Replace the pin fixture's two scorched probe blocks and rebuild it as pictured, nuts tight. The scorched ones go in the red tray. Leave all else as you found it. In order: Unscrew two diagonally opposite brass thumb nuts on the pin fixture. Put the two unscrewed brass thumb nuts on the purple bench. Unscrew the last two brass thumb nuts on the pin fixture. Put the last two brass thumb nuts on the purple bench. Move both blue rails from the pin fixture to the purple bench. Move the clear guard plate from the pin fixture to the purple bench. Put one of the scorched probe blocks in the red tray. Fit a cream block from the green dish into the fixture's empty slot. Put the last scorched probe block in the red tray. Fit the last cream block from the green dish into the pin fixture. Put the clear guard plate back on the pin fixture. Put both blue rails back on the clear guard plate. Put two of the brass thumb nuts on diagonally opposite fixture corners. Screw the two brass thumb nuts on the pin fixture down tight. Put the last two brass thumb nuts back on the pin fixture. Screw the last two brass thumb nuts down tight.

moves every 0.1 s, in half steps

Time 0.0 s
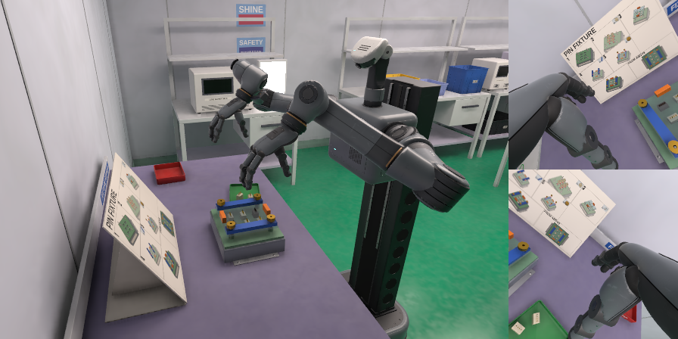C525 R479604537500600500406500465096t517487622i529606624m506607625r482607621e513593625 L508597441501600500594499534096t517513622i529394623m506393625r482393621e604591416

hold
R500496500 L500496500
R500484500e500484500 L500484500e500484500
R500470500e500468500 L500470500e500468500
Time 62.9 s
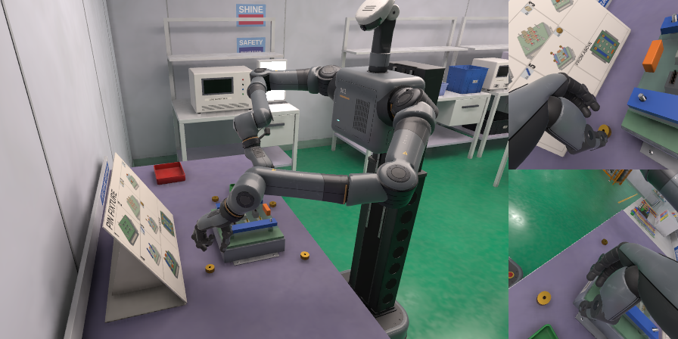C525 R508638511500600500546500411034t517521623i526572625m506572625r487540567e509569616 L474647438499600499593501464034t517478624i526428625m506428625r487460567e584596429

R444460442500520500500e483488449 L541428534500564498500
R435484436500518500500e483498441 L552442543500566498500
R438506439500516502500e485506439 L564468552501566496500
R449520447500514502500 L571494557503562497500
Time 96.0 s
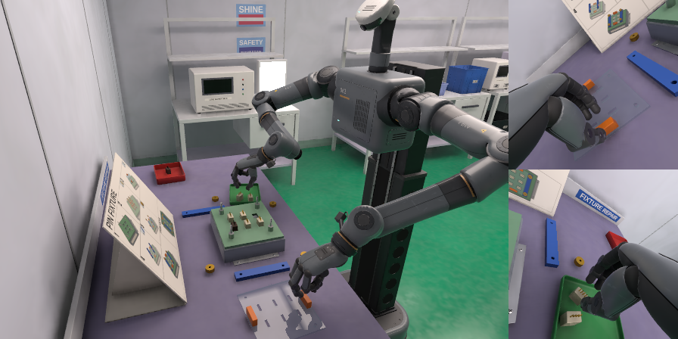C525 R491650530486599504404486523022t517528624i525566624m506566625r487540566e513594611 L532656405488599496595512529024t517473624i525433624m506433624r487459566e643575420

R536492494498444500500e501462548
R530504497500448498500
R519514498500456498500
R508518500498468500500
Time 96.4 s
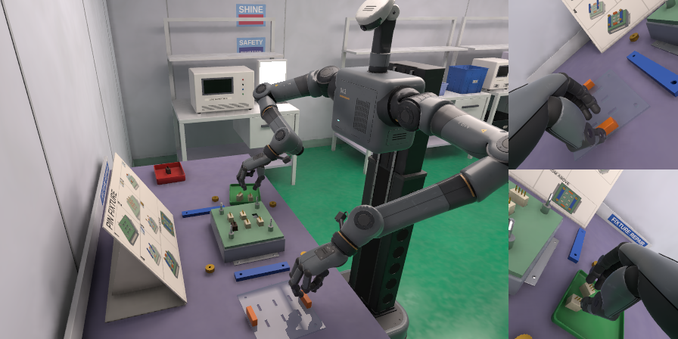C525 R497651529486599499402486487022t517528624i525566624m506566625r487540566e514587620 L532656405488599496595512529024t517473624i525433624m506433624r487459566e643575420

R504514501498478500500
R502508500
R502502500500496500500
R500500500
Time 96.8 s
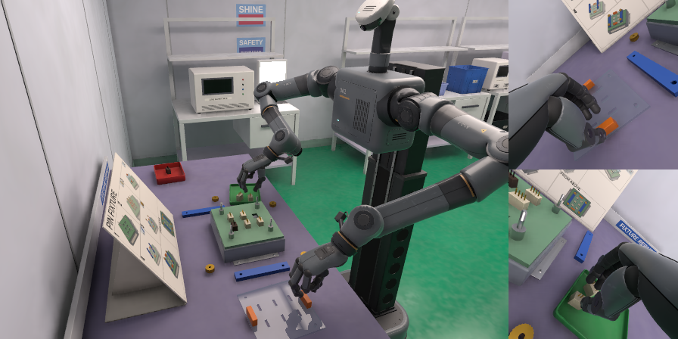C525 R497653529486599497403486479022t517528624i525566624m506566625r487540566e515586623 L532656405488599496595512529024t517473624i525433624m506433624r487459566e643575420

R500500500
R498500500500504500500
R496494501500512500500
R494490501500522500500
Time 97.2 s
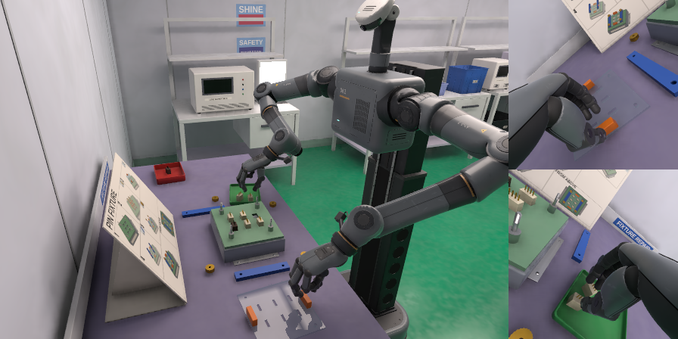C525 R496652529486599498402486486022t517528624i525566624m506566625r487540566e515587622 L532656405488599496595512529024t517473624i525433624m506433624r487459566e643575420

R487490501500536500500e491516469
R479494503500546500500e489518460
R470500503500552500500e490524453
R469504503500556500500
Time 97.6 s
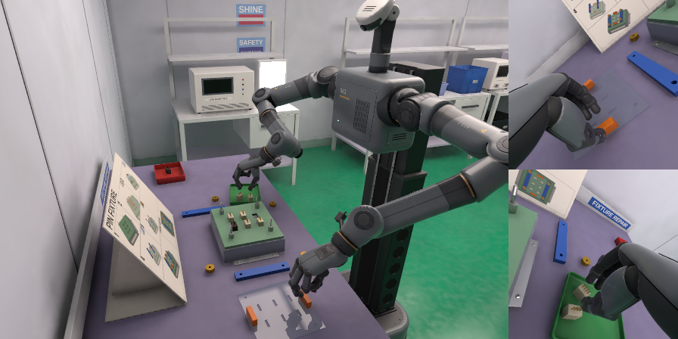C525 R491652530487599502403487521022t517528624i525566624m506566625r487540566e513591614 L532656405488599496595512529024t517473624i525433624m506433624r487459566e643575420

R472506504502552502500
R481506504502544502500
R485504503500532500500
R489504502500520500500
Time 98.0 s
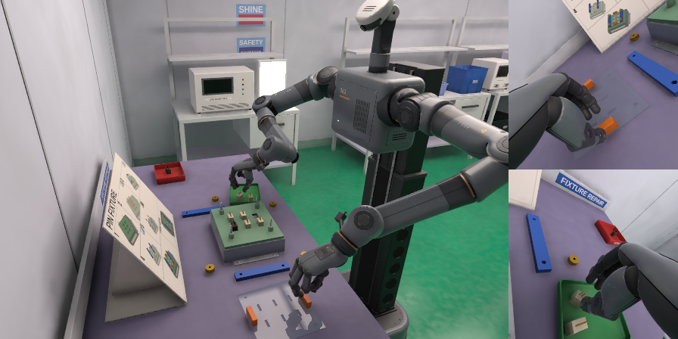C525 R487653531488599506414487549022t517528624i525566624m506566625r487540566e513598606 L532656405488599496595512529024t517473624i525433624m506433624r487459566e643575420

R496502501502510500500
hold
R500500500
hold
R500502502
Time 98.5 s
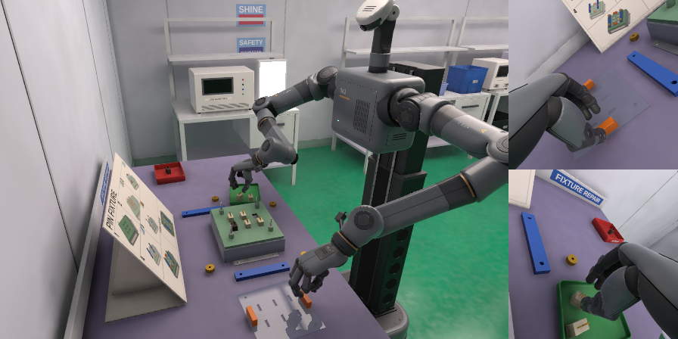C525 R487653531488599507415486551022t517528624i525566624m506566625r487540566e513598604 L532656405488599496595512529024t517473624i525433624m506433624r487459566e643575420

R498516502498502502500
R498530500498504502500e501506494
R498532500
R498526500
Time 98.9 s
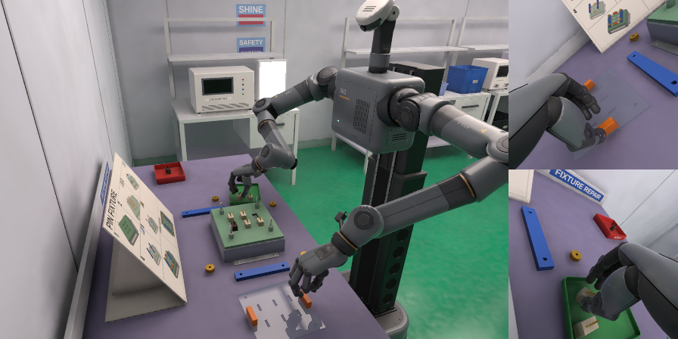C525 R486659531488599507416486553022t517528624i525566624m506566625r487540566e514600604 L532656405488599496595512529024t517473624i525433624m506433624r487459566e643575420

R502516500
R502508500500498500500t500503500i500498500m500496500
Rt500505500i500496500m500494500
R500500500500502500500i500496500
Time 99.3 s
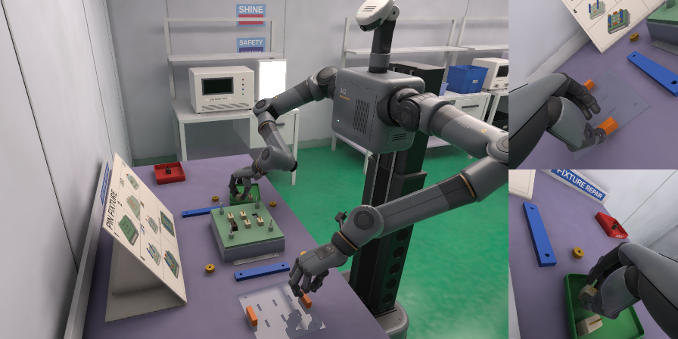C525 R486661531488599507416486552015t517531624i525564625m506562625r487540566e514600604 L532656405488599496595512529024t517473624i525433624m506433624r487459566e643575420

Rt500505500i500495500m500494500
Rt499500500i500495500m500499499
Rt500503499i500499500m500498499
Rt501510497i500497499m500496498r500500498
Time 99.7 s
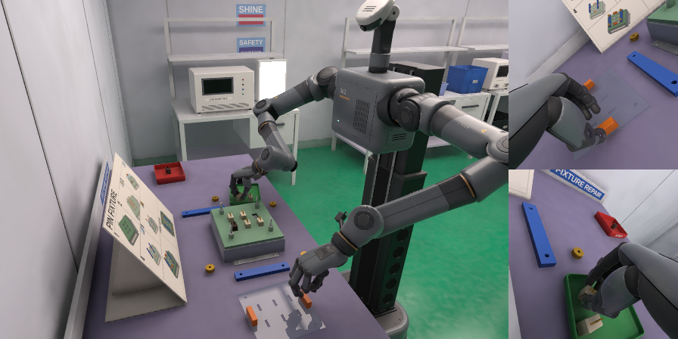C525 R486661531488599507416486553013t517531624i525561625m506560625r487540566e514601603 L532656405488599496595512529024t517473624i525433624m506433624r487459566e643575420

R500498500t502516495i500496498m500493497r500500497
R500486498t502517495i500493498m500492497
R501474494500496500500i499492497m500491496r500500497
R507462479500486500500r500500497
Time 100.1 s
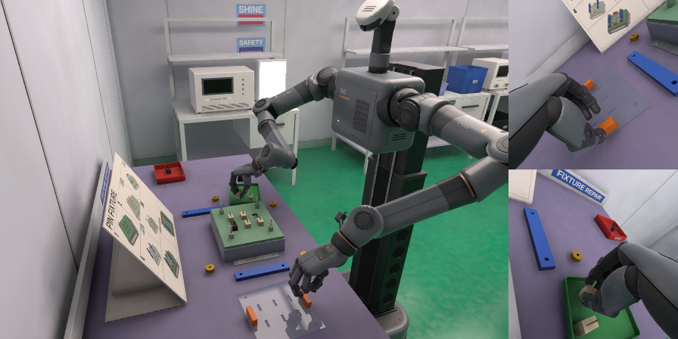C525 R487657530488599507415486551011t517533623i525561625m506560625r487540563e514600604 L532656405488599496595512529024t517473624i525433624m506433624r487459566e643575420

R513454460500478500500
R518444447500470500500m500492497r500500497e483472476
R520438439500466500500e482466473
R521438437500464500500e484468472
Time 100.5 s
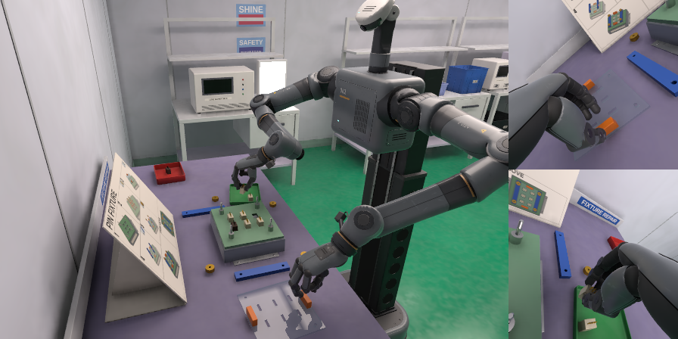C525 R491644518486599504405486529011t517533623i525561624m506560625r487540559e510594599 L532656405488599496595512529024t517473624i525433624m506433624r487459566e643575420

R521442435500462500500r500501498e486470470
R524452432500464500500e487474466
R525462426500464498500e491478459
R525478419500464498500r500501499e494482455
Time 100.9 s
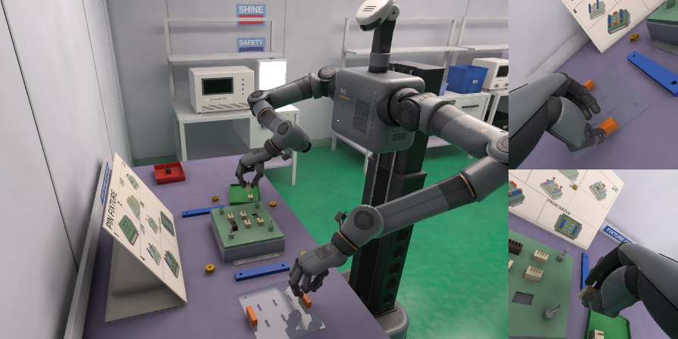C525 R496634501486599500401486502011t517533624i525561624m506560625r487541558e508588591 L532656405488599496595512529024t517473624i525433624m506433624r487459566e643575420

R527494418500464500500e498490454
R525510426500466500500e501496459
R520522439498470500500r500501499e503500470
R514528456498476500500
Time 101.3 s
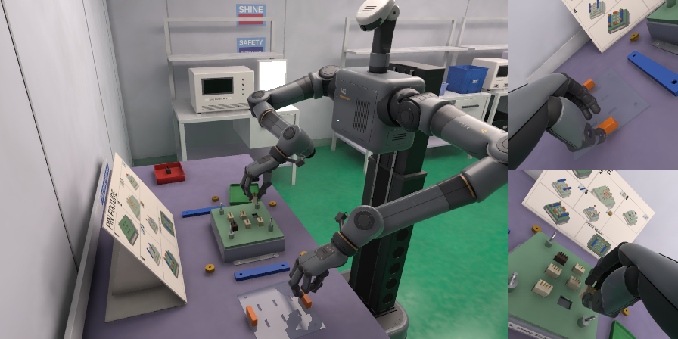C525 R501637486486599497404486477011t517533624i525561624m506560625r486542557e508587582 L532656405488599496595512529024t517473624i525433624m506433624r487459566e643575420

R508526473498484500500
R503516488
R500506498498498500500
hold
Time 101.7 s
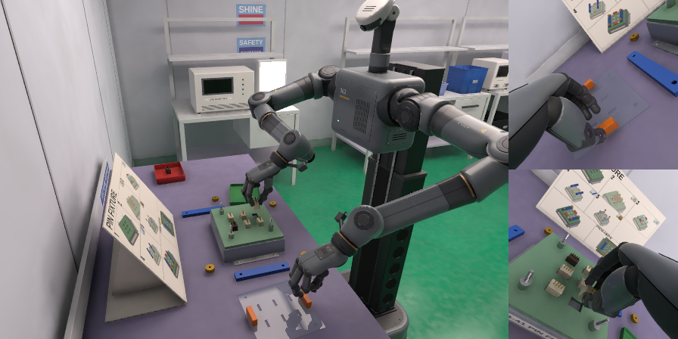C525 R502640483487599496405486472011t517533624i525561624m506560625r486543556e508588580 L532656405488599496595512529024t517473624i525433624m506433624r487459566e643575420

hold
R500514502500494500500
R500528502500488500500
R500532502500488498500
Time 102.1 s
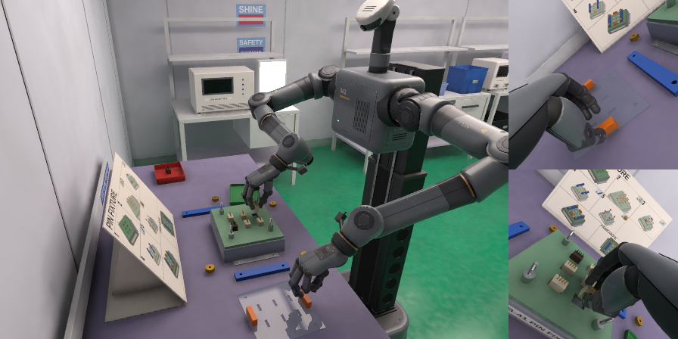C525 R502644483487599495407486467011t517533624i525561624m506560625r486543556e508589582 L532656405488599496595512529024t517473624i525433624m506433624r487459566e643575420

R500526502500490498500
R502522500500494500500
R502516500
R500514500e500500498
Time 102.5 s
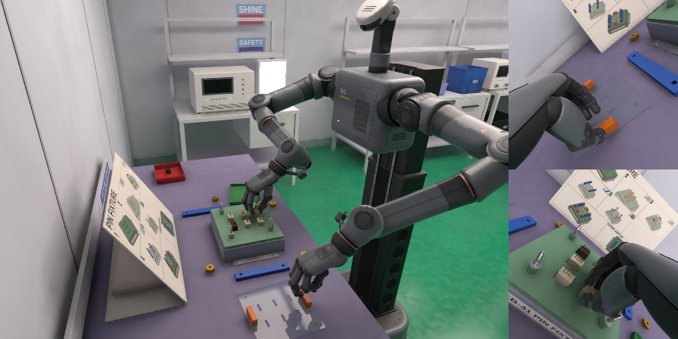C525 R502648483487599495408487464011t517533624i525561624m506560625r486543556e509590583 L532656405488599496595512529024t517473624i525433624m506433624r487459566e643575420

R500514500
R500510500
hold
hold
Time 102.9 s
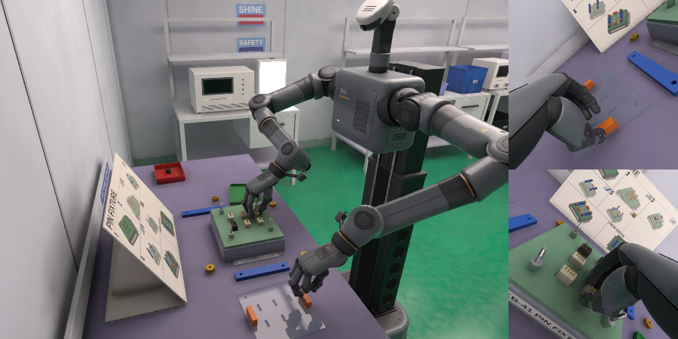C525 R502649483487599495408486464011t517533623i525561624m506560625r486543556e509591582 L532656405488599496595512529024t517473624i525433624m506433624r487459566e643575420

R500500500t501508498i500496499m500496499
R500498500t500499500i500499500m500499500
Ri500501500m500501500
Rt500499500i500502500m500502500
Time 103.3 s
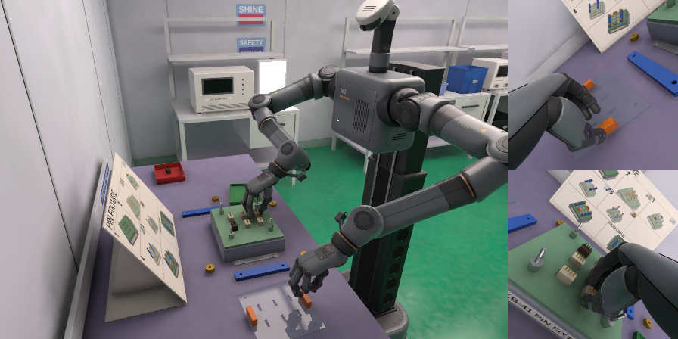C525 R502649483487599495408487464014t517531624i525562625m506561625r486543556e509590582 L532656405488599496595512529024t517473624i525433624m506433624r487459566e643575420

R500498500t500499500i500503500m500503500
Rt500498500i500503500m500503500
R500498500t500497500i500503500m500503500
R500494500i500501500m500503500r500499504
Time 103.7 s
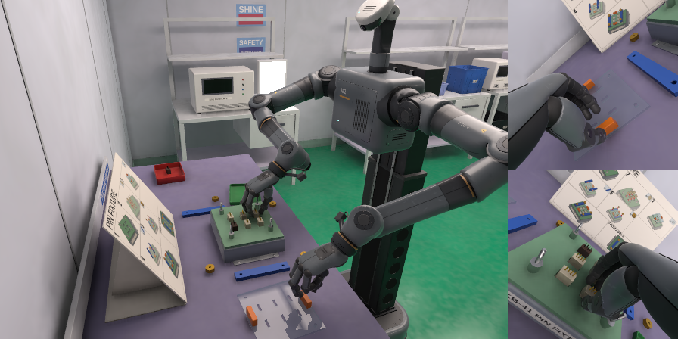C525 R502649483488599495408487464020t517529624i525566625m506564625r486543556e509590582 L532656405488599496595512529024t517473624i525433624m506433624r487459566e643575420

R500478500r500499505
R498462500t500500499i500499500m500500499r500499505
R494444492500502498500t500501500r500499505
R484438482r500499505e491466484
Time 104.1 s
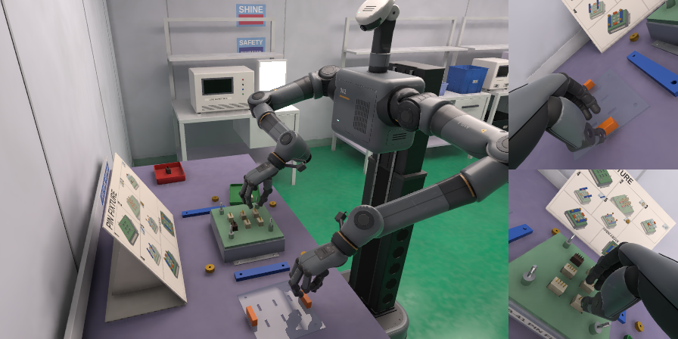C525 R501639482488599495407487464020t517528623i525565625m506565624r487541563e508588582 L532656405488599496595512529024t517473624i525433624m506433624r487459566e643575420

R460462458503506497500r500499504
R440496439504510493500
R441518437502510492500
R451524446501508494500
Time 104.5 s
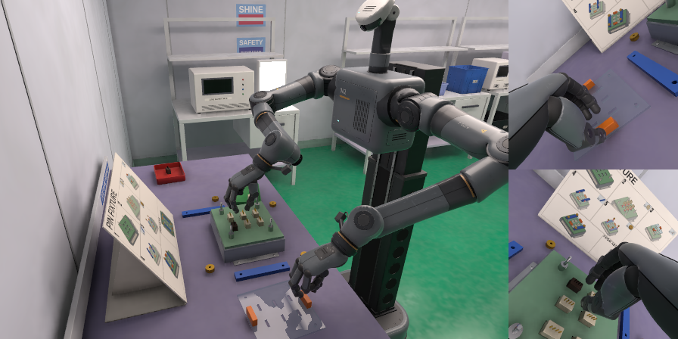C525 R489639470493600498405493470019t517529624i525565625m506565624r487540566e509585572 L532656405488599496595512529024t517473624i525433624m506433624r487459566e643575420

R463520463501504496500
R477514476498502500500e508498473
R488508489498502500500
hold
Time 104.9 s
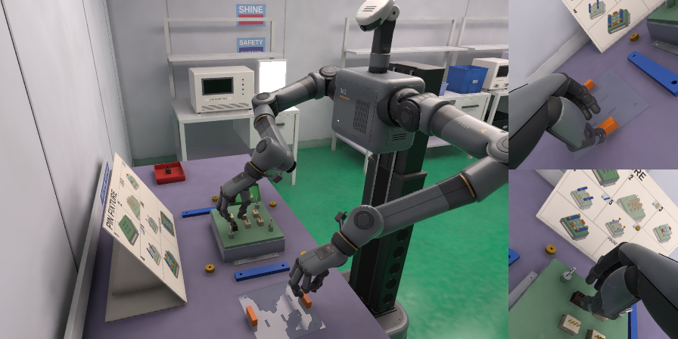C525 R485642466495600499404495472019t517529624i525565625m506565624r487540566e511585565 L532656405488599496595512529024t517473624i525433624m506433624r487459566e643575420

hold
hold
R502516500
R504532501
R502534500
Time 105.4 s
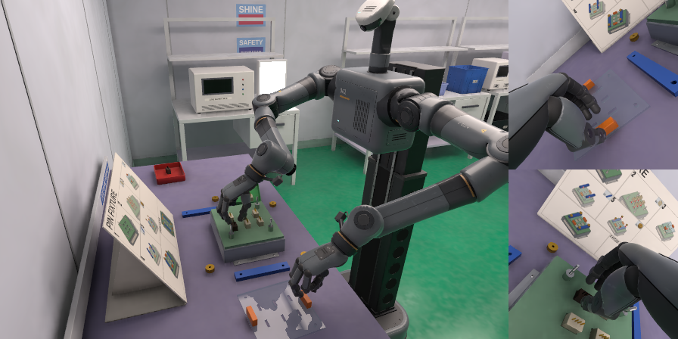C525 R485645466495600498404495472019t517529624i525565625m506565624r487540566e512587565 L532656405488599496595512529024t517473624i525433624m506433624r487459566e643575420

R500528500
R500518500500498502500
Rt500503500i500498500m500498500
Rt500505500i500495500m500496500
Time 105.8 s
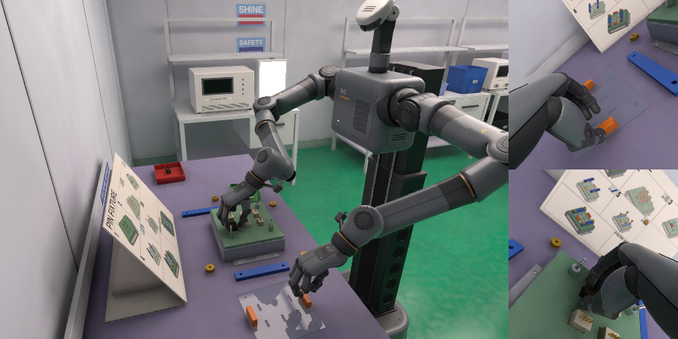C525 R485650466494600498404494471019t517529624i525565625m506564624r487540566e513589564 L532656405488599496595512529024t517473624i525433624m506433624r487459566e643575420

Rt500505500m500496500
R500500500500502500500t500505500i500495500m500495500
Rt500504499i500499500m500499500
Rt501510496i500496498m500497498r500500498
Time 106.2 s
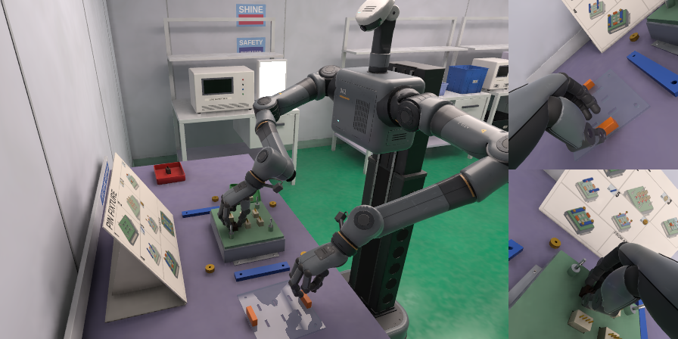C525 R485649466494600498404494472013t517532624i525561625m506561625r487540566e513589564 L532656405488599496595512529024t517473624i525433624m506433624r487459566e643575420

Rt502516494i500494497m500495497r500500497
Ri499492497m500493497
R500490500r500500497
R500480500r500500497
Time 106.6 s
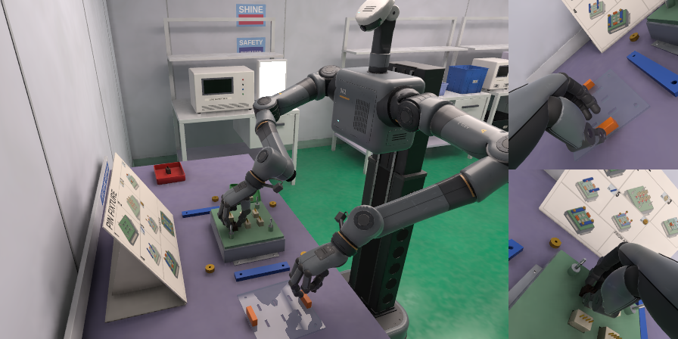C525 R485649466494600498404494472011t517534623i525561624m506561624r487540563e513588564 L532656405488599496595512529024t517473624i525433624m506433624r487459566e643575420

R500470502
R502458502r500500497
R502436500e489466504
R497420505
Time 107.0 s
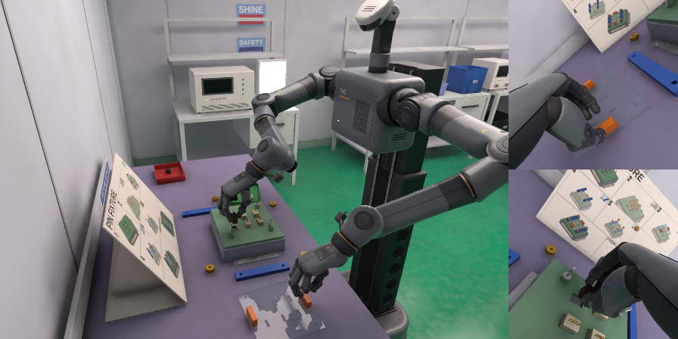C525 R485639466494600498404494472011t517534623i525561624m506561624r487540559e511584565 L532656405488599496595512529024t517473624i525433624m506433624r487459566e643575420

R480436532500498498500m500493497r500501498
R461458561500494498500
R449482581500494498500e477486583
R445496590500494498500r500501499e482488586
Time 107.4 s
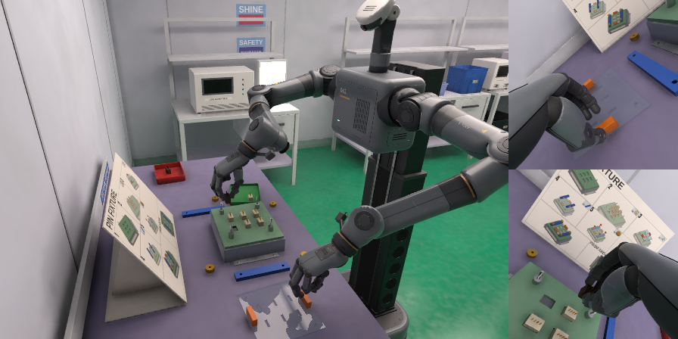C525 R478629477495600498405494469011t517534623i525561624m506561624r487541558e506579578 L532656405488599496595512529024t517473624i525433624m506433624r487459566e643575420

R442500591502492500500e490492590
R445500588502492500500e496492587
R445500588500494498500e503490587
R445500590500494498500e507486584
